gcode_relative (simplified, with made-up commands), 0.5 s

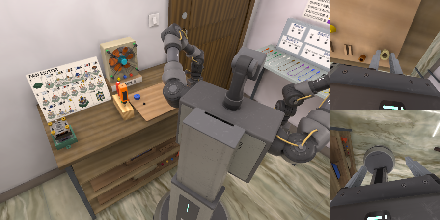R 342 -180 914, 0 0 -100, 0 -100 0, 110. L 508 378 851, 1 -1 -100, 94 -34 1, 26. Base. Camera -587 -133 1762, 61 42 -67, 58 -81 2

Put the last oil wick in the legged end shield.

T2 G91 G1 X-9.6 Y6.6 Z15.3 A0.4 B0.6 C0.0 S22.5
